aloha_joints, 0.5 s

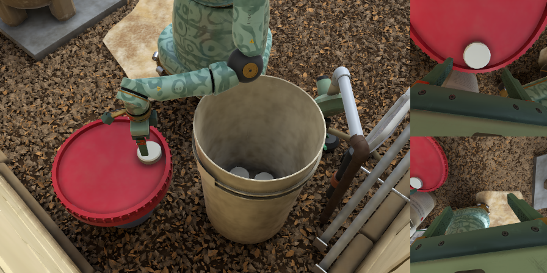R joints 144 60 -115 134 -112 93 -137, 476 -217 701, 1 -1 -100, 0 -100 1, 110. L joints 44 23 -36 92 65 -110 28, 527 207 375, -2 -6 -100, -66 -75 6, 98. Torso joints 12. Camera 856 811 1326, -39 -41 -82, -70 71 -2
[0.769, 0.403, -0.622, 1.597, 1.126, -1.919, 0.481, 0.89, 2.510, 1.050, -2.009, 2.332, -1.948, 1.625, -2.399, 1.00, 0.012]

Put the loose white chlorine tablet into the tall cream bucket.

[0.769, 0.378, -0.661, 1.570, 1.054, -1.928, 0.501, 0.89, 2.509, 1.051, -2.009, 2.331, -1.949, 1.624, -2.400, 1.00, 0.012]
